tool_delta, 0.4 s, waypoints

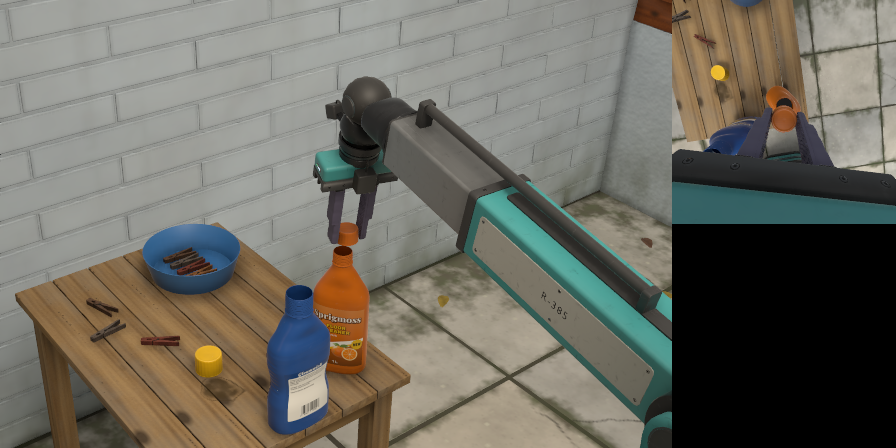R 42 872 1408, -8 98 19, 93 0 36, 38. Camera 1887, 1 52 85, 100 -3 0

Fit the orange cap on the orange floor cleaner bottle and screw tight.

R510500531498501506490
